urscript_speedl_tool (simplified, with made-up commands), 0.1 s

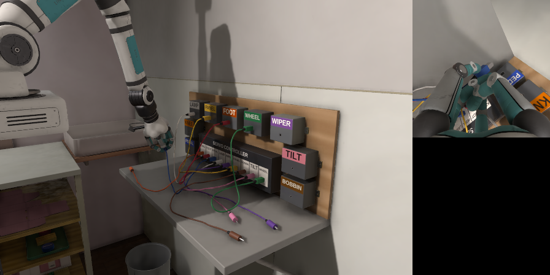R -175 322 1159, 24 87 43, 83 -41 38, 13, tips 0 -15 149, -20 6 98, 10 13 146, -6 11 146, 9 3 129. Base. Camera 415, 0 24 97, 100 2 0

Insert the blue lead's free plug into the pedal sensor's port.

speedl(in_tool([0.018, 0.011, 0.000, -0.20, -0.25, 0.07]), a=5)
rq_move(255)
set_thumb([0.000, 0.000, 0.000])
set_index([0.000, 0.000, 0.000])
set_middle([0.000, 0.000, 0.000])
set_ring([0.000, 0.000, 0.000])
set_little([0.000, 0.000, 0.000])
set_base([0.000, 0.000, 0.00])
